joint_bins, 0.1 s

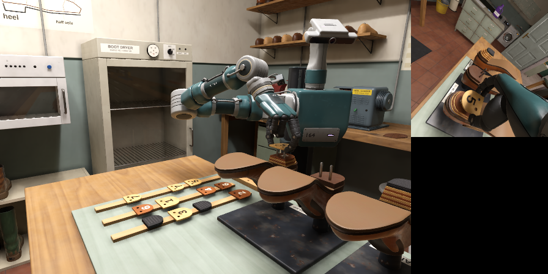R joints 98 82 -69 128 100 -75 13, 412 -213 1027, 2 0 -100, 80 60 1, 46, tips 15 16 124, 24 76 126, 6 77 125, -10 42 59, -21 40 53. Torso joints 584. Base. Camera 1098 -396 1208, -97 -2 -23, -3 100 1

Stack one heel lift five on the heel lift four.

127 128 128 129 127 129 129 81 128 127 128 128 128 128 128 128 128 128 128 128 128 128 128 128 128 128 128
